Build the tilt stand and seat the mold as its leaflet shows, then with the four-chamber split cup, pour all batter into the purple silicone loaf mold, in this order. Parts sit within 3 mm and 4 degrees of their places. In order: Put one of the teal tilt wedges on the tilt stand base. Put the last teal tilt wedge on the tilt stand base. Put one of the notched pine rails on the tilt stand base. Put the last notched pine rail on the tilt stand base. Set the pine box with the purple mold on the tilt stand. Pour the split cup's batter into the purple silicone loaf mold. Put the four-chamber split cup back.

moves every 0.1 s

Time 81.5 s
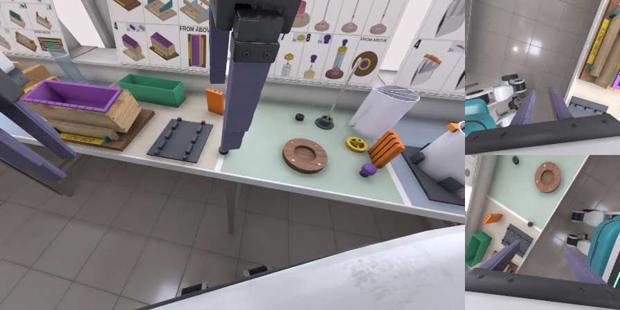C550 R502532305486597518516520403116e581467278 L424559297500600500477500597040e376507241 E487550

R545499522497505509500
R546500522497505509500
R546500522497505509500
R546499523497504509500e547540500
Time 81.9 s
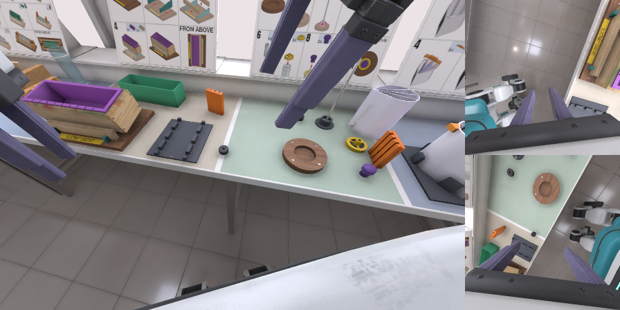C550 R519532313474595515508518402116e607480278 L424559297500600500477500597040e376507241 E487550

R546499524497504509500e542543498
R546500524498505508500e536541494
R546499523498505508500e530542494
R546498523498505509500
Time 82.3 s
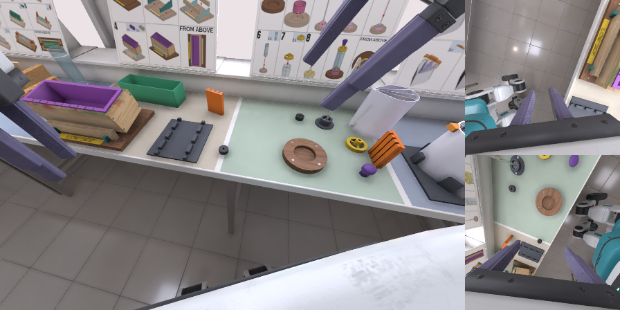C550 R542532325460590514498514401116e624499276 L424559297500600500477500597040e376507241 E487550

R546499524498505509500
R546499523498505509500
R546499524499505509500
R546499524499505509500
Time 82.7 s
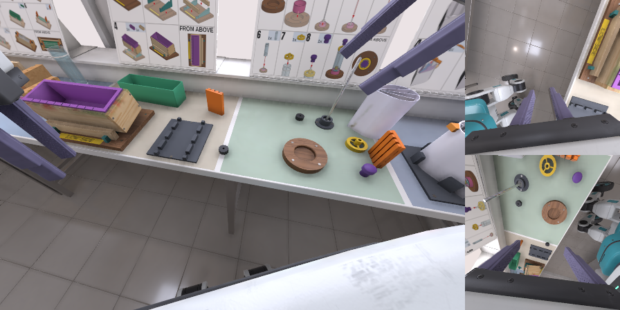C550 R560531334449585514490511401116e632514272 L424559297500600500477500597040e376507241 E487550

R546498524499505509500
R545498524499505509500
R545498524500505509500
R546497525500505509500
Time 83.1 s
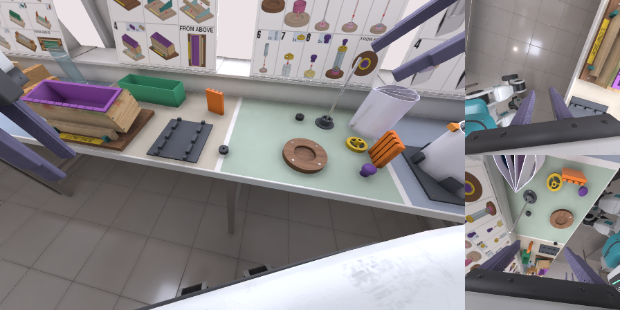C550 R583531345436575518480506402116e634519270 L424559297500600500477500597040e376507241 E487550

R546497525500505509500e497493505
R546497525500505509500
R545497525501505509500
R538500522500504508500
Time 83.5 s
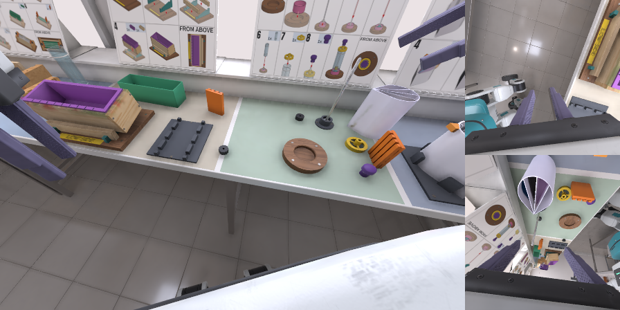C550 R604530356427565522473502404116e631516274 L424559297500600500477500597040e376507241 E487550

R531501518500503506500
R525505515500503504500
R519513512501503503500
R512521509501502502500
